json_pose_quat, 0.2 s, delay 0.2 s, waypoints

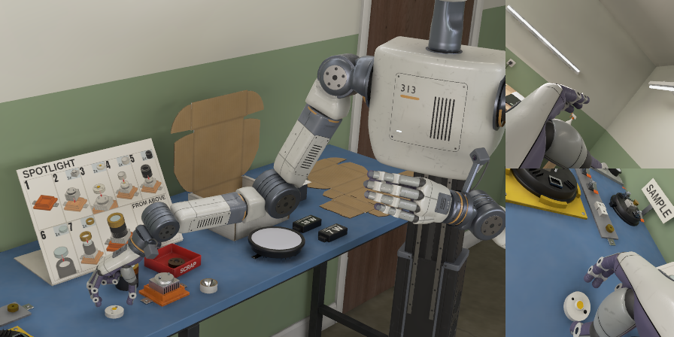R 474 -597 40, 1 -1 -100, 53 -85 1, 57, tips 15 11 124, 24 83 125, 7 83 125, -9 40 66, -21 39 60. L 596 42 523, 22 -97 10, -89 -24 -39, 96, tips 15 12 123, 21 -106 124, 4 -106 125, -13 -107 122, -28 -104 102. Base. Camera 1896 445 1043, -84 -41 -35, -45 89 4
{"right": {"position": [0.474, -0.597, 0.040], "rotation": [0.006, 0.960, 0.278, 0.002], "gripper": 0.057, "thumb": [0.015, 0.011, 0.124], "index": [0.024, 0.083, 0.125], "middle": [0.007, 0.083, 0.125], "ring": [-0.009, 0.040, 0.066], "little": [-0.021, 0.039, 0.060]}, "left": {"position": [0.596, 0.042, 0.523], "rotation": [0.335, 0.430, -0.516, 0.661], "gripper": 0.096, "thumb": [0.015, 0.012, 0.123], "index": [0.021, -0.106, 0.124], "middle": [0.004, -0.106, 0.125], "ring": [-0.013, -0.107, 0.122], "little": [-0.028, -0.104, 0.102]}, "base": [0.000, 0.000, 0.000]}

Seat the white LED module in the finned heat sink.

{"right": {"position": [0.471, -0.598, 0.015], "rotation": [0.006, 0.961, 0.278, 0.002], "thumb": [0.015, 0.010, 0.124], "ring": [-0.010, 0.040, 0.064], "little": [-0.021, 0.039, 0.059]}, "left": {"position": [0.597, 0.041, 0.523]}, "base": [0.000, 0.000, 0.001]}
